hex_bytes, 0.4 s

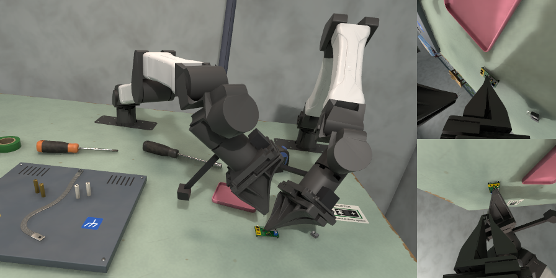R 126 328 421, 78 62 -9, 3 10 99, 12. L 156 390 445, -57 71 -42, 79 62 -3, 0. Camera 406, 4 43 90, 100 -9 0

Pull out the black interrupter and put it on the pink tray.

8D1A256C182089A989E0A8008017FF80B8017FFFFF
